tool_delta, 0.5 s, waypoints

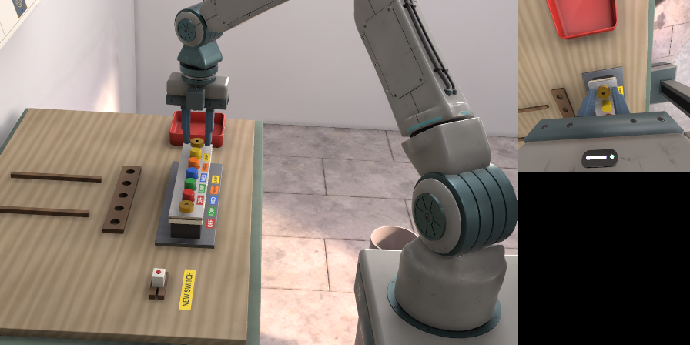R -78 697 1342, 0 100 0, 100 0 -9, 30. Base. Camera 1661, 3 50 87, 100 -5 0

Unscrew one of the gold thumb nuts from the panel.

R500500494500500632500 B500500500
